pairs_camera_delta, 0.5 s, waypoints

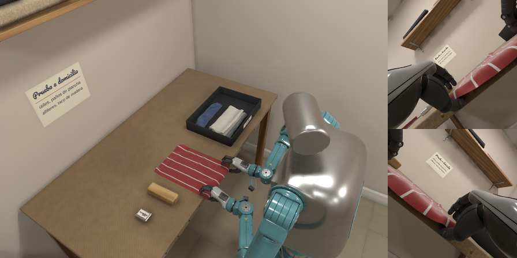R 171 200 1545, -60 21 77, -58 -78 -24, 37, tips 15 21 125, 21 72 126, 4 73 125. L 61 321 1423, -61 21 77, 58 78 24, 36, tips 15 -22 124, 21 -72 125, 4 -73 125. Base. Camera 2006, -6 -73 -68

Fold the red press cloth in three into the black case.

R: position x=+6 y=+0 z=-5 grip=-15 thumb thumb_x=+0 thumb_y=+8 thumb_z=+0 index index_x=+0 index_y=-8 index_z=+0 middle middle_x=+0 middle_y=-8 middle_z=+0 | L: position x=+5 y=+0 z=-4 rotation rx=+0.0 ry=+0.0 rz=+0.0 grip=-11 thumb thumb_x=+0 thumb_y=-6 thumb_z=+0 index index_x=+0 index_y=+7 index_z=+0 middle middle_x=+0 middle_y=+7 middle_z=+0 | base forward=+0 left=+0 turn_left=+0.0
